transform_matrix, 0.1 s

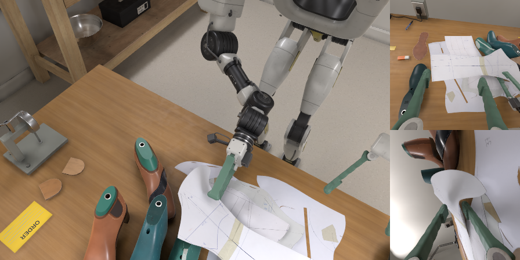R 724 50 43, 96 10 -26, -26 -2 -97, 37. L 658 358 221, 67 -10 -73, -14 -99 0, 124. Camera 1110 251 886, -51 -35 -79, -57 82 0
right matrix: 0.105 -0.258 0.960 0.724 -0.994 -0.021 0.103 0.050 -0.006 -0.966 -0.259 0.043; gripper: 0.037
left matrix: 0.726 -0.138 0.674 0.658 -0.100 -0.990 -0.095 0.358 0.681 0.002 -0.733 0.221; gripper: 0.124

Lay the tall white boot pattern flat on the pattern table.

right matrix: 0.107 -0.261 0.959 0.727 -0.994 -0.023 0.105 0.051 -0.006 -0.965 -0.261 0.043
left matrix: 0.725 -0.138 0.674 0.658 -0.099 -0.990 -0.096 0.358 0.681 0.003 -0.732 0.222
